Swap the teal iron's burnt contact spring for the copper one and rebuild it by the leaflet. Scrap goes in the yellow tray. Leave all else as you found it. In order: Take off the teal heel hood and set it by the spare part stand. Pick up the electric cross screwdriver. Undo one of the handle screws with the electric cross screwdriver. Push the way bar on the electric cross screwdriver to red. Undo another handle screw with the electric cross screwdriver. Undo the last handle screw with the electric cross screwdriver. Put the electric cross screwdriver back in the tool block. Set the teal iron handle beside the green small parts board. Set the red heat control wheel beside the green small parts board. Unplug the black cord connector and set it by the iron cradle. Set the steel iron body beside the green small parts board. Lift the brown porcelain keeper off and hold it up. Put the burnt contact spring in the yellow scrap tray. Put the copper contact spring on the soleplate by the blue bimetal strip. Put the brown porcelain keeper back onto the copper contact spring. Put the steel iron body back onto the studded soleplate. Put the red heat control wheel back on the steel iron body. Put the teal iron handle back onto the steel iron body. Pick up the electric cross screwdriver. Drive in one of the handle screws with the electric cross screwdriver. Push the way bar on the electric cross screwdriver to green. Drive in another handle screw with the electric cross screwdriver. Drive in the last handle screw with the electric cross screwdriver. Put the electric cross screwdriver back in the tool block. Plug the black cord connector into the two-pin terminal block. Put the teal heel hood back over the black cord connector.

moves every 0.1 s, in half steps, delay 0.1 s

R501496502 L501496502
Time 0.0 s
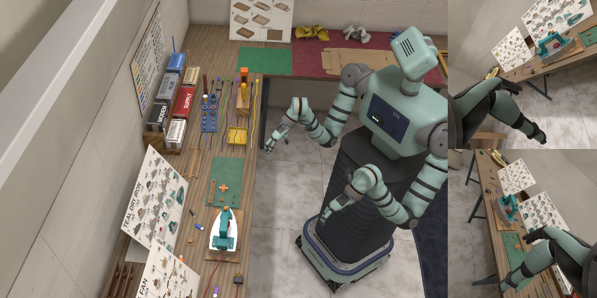C548 R553807531500600500413500450080t513490603i518589604m503590605e613821559 L596806445500600500587500550081t513510603i518411604m503410605e666815449

R503490501e489496514 L501490502
R503476501e476486541 L504476503e502480504
R502460504e468470560 L504460503e504464507
R502450504498500501500e462456562 L504448503e500454509
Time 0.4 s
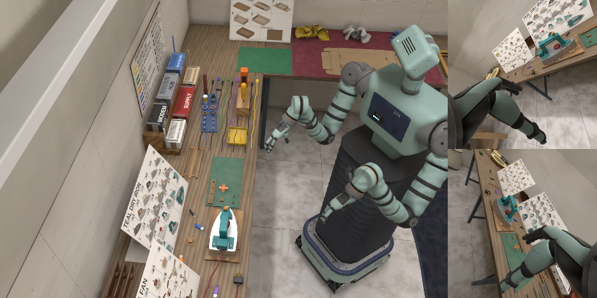C548 R553802531500600500413500450080t513490603i518589604m503590605e609817565 L596801445500600500587500550081t513510603i518411604m503410605e666811450

R502444504e459450560 L502444504e495454512
R502452504e460448561 L501452502e497458513
R501458502e461446568 L501458502e500460513
R500462500e470446556 L503462501e502464517
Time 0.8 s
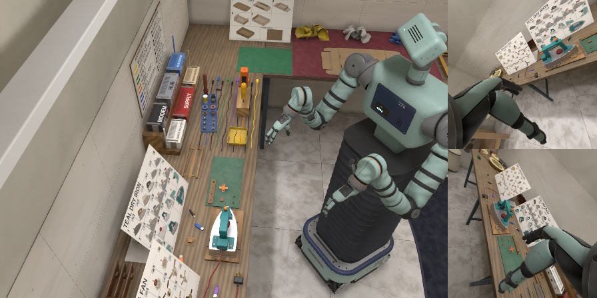C548 R553792532499600500413499450080t513490603i518589604m503590605e600806578 L596790445500600500587500550081t513510603i518411604m503410605e665801453

R503472501e491454539 L503472501e507468521
Re501476520 Le503486523
R503496501 L503496501
hold
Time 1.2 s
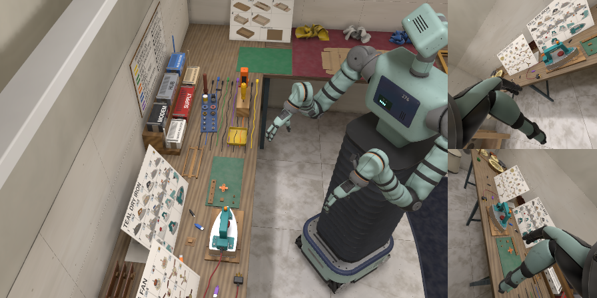C548 R553789532500600500413500450080t513490603i518589604m503590605e599800584 L596787445500600500587500550081t513510603i518411604m503410605e666797456

hold
hold
hold
R504496503500500500500 B504503496
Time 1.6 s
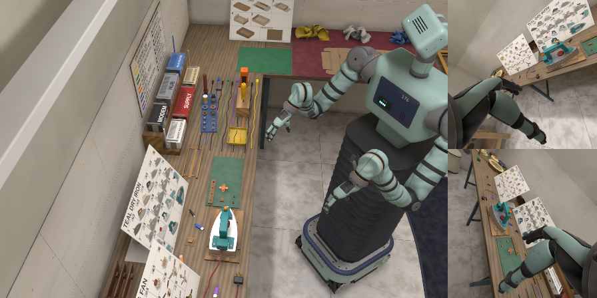C548 R552789531500600500413500450080t513490603i518589604m503590605e599800584 L595787445500600500587500550081t513510603i518411604m503410605e665797457

B511507490
B518511483
B525516477
B532521471
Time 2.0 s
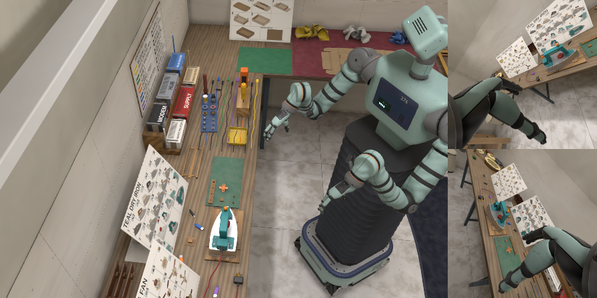C548 R549788531500600499411499454080t513490603i518589604m503590605e597800579 L587786442500600500589500546081t513510603i518411604m503410605e657797449

B538524465
B544527459
B549530455
B552532451
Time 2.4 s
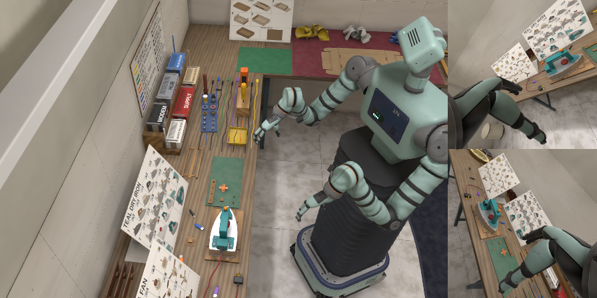C548 R539789526500600500407499464080t513490603i518589604m503590605e593800572 L568787434500600500593500536081t513510603i518411604m503410605e641797437

B555533449
B558534447
B559535446
B558535447
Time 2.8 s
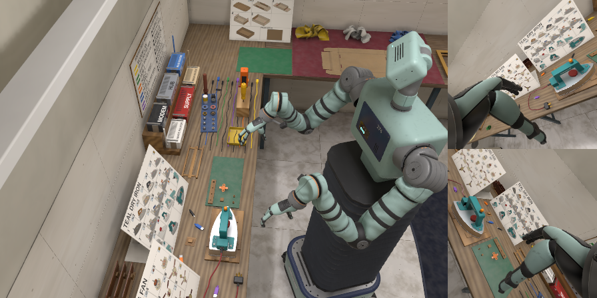C548 R521789523500600500402500481080t513490603i518589604m503590605e582800557 L533787427500600500598500519081t513510603i518411604m503410605e602797415

B557534448
B555533449
B551531452
B548529456
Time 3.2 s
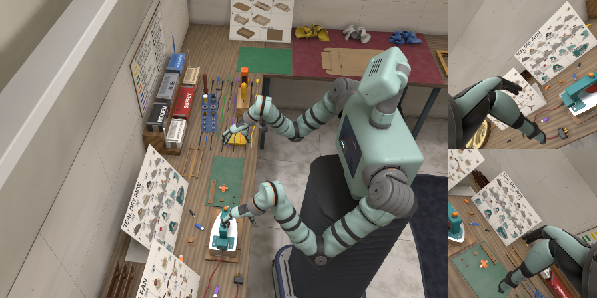C548 R507789522500600500400500495080t513490603i518589604m503590605e574800548 L505787425500600500600500505081t513510603i518411604m503410605e577797406

B543526461
B537523466
B530519472
B523515478
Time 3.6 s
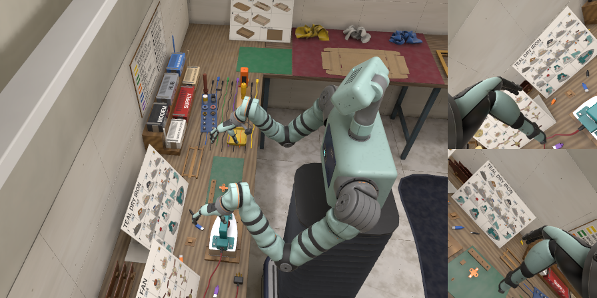C548 R495789523500600500400500507080t513490603i518589604m503590605e564800541 L482787428501600500600499493081t513510603i518411604m503410605e550797399

B516511485
B509506492
hold
hold
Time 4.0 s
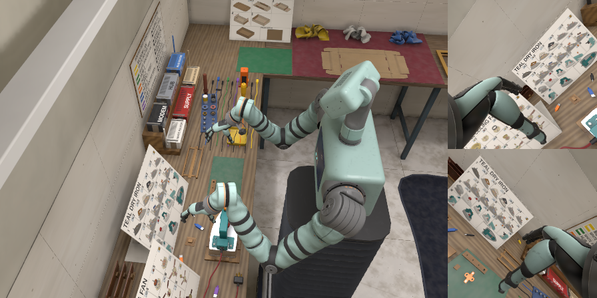C548 R491789524500600500401500511080t513490603i518589604m503590605e560800538 L475787429500600500599500489081t513510603i518411604m503410605e538798398

hold
hold
hold
hold
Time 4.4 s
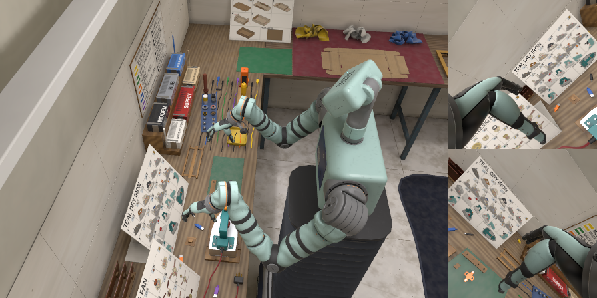C548 R492789524500600500401500511080t513490603i518589604m503590605e560800539 L475787429500600500599500489081t513510603i518411604m503410605e538797397

hold
hold
R504496500 L504496500
hold
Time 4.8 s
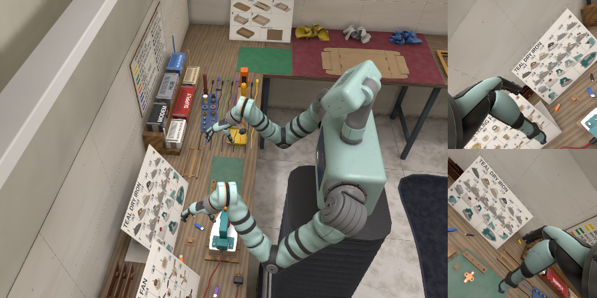C548 R491789524500600500401500511080t513490603i518589604m503590605e560800539 L475787429500600500599500489081t513510603i518411604m503410605e538797397

hold
Li501500500
Lm501500500
Li502500500
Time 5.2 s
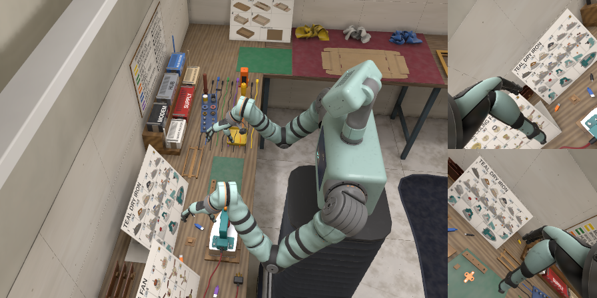C548 R491789524500600500401500511080t513490603i518589604m503590605e560800539 L475787429500600500599500489081t513510603i519411604m504410605e538797397

Lm502500500
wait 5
Ri501500500
Rm501500500
Ri502500500m502500500
hold
hold
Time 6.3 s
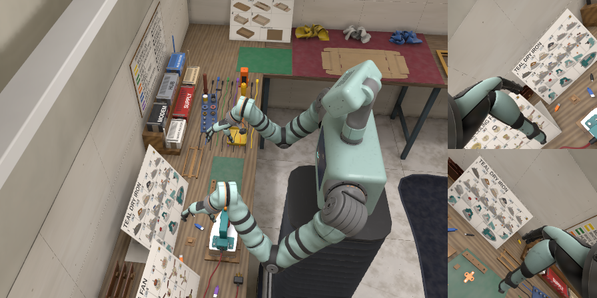C548 R491789524500600500401500511080t513490603i520589604m505590605e560800539 L475787429500600500599500489081t513510603i520411604m506410605e538797397

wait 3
R516514505 L512522505503500501500t500496501i500508501m500505500e513506473
R530534509 L522548511506500499500t500490501i500513501m500511500e532518458
R542546512 L529566512511500499500t500492501i500506500m500512500
R548552514 L535580516513500500500t500494500i500504500m500505500
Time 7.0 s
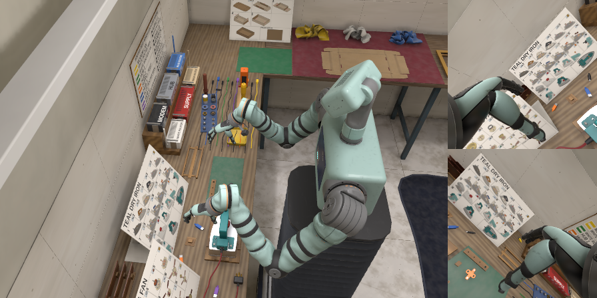C548 R494793525500600500401500511080t513490603i520589604m505590605e565802541 L477793430501600502599500489076t513506604i520419606m506416605e542799393

R540548513 L536586517513500500500t500496500i500503500m500504500
R531536511 L533586517512500498500t500499500i500501500m500501500
R516518505 L532586517512500498500t500489501i500506501m500507500
R505504502 L532586517512500498500t500498500i500501500m500501500
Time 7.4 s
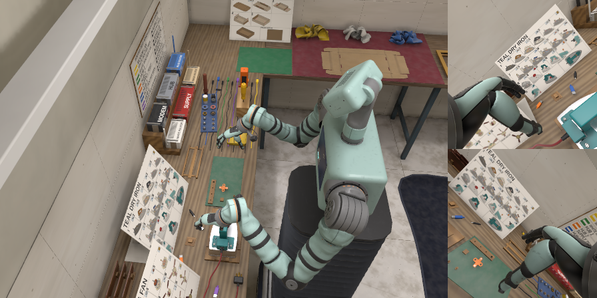C548 R503803528499600500401499511080t513490603i520589604m505590605e580806545 L484812435501599511599500490064t513499605i520424605m506423605e556805386

L533586517513500500500t500492500i500504500m500504500
L533582517513500500500t500503499i500498499m500498500
L530568514511500499500e539504484
L522550509507500501500i500498500e525502487
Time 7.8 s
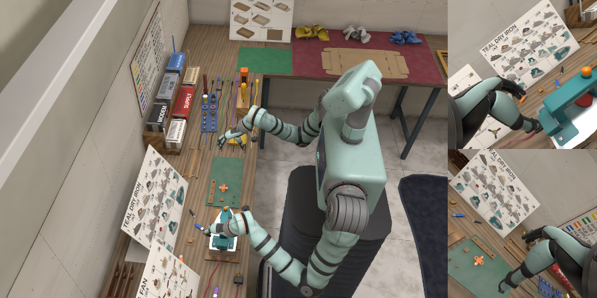C548 R503804529500600500401500511080t513490603i520589604m505590605e581806546 L491831439502598520599500490054t513493605i520427605m505426605e569808382

L513526504
L505508502502500499500
hold
hold
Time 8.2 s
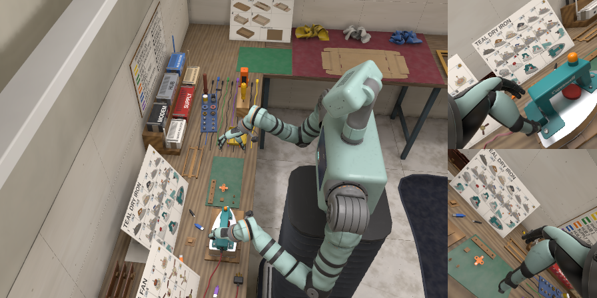C548 R503804529500600500401500511080t513490603i520589604m505590605e581806546 L494839441503597524599500490060t513497604i520424605m506424605e572809380

hold
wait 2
L502496499
R504494498 L502494499
L502494499
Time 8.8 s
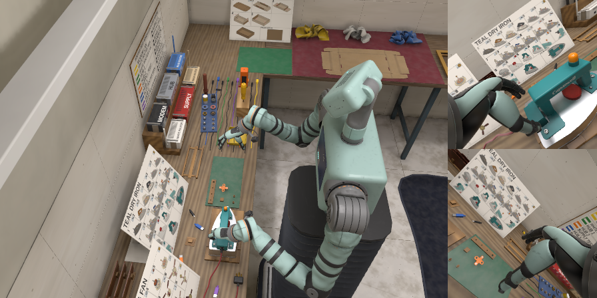C548 R503804528500600500401500511080t513490603i520589604m505590605e581806546 L494839440503597524599500490061t513497604i520425605m506424605e572809380

hold
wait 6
L502522499
L502544499501500502500
L500542500
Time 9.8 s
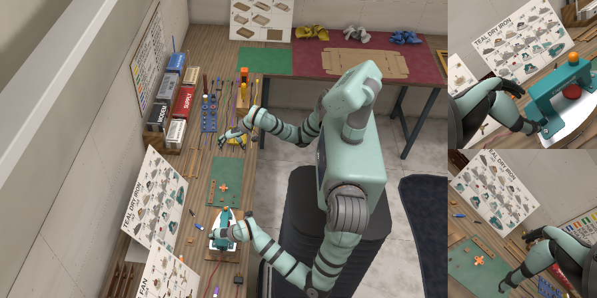C548 R504804528500600500401500511080t513490603i520589604m505590605e581806546 L494842440503597524599500490061t513497604i520425605m506424605e573809380

L500532500
L503522501
L503514501
L502506499
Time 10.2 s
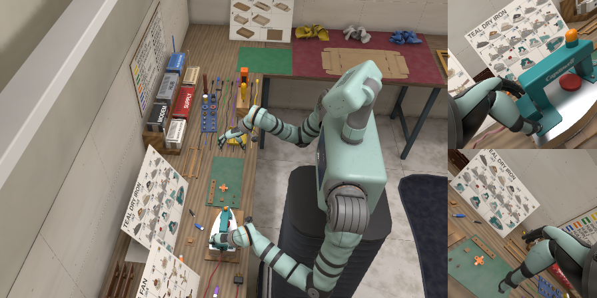C548 R504804528500600500401500511080t513490603i520589604m505590605e581806546 L494849441502597524599500490061t513497604i520425605m506424605e574809380

hold
hold
Lt500496500i500502500m500503500
Lt500493500i500505500m500505500
Lm500505500
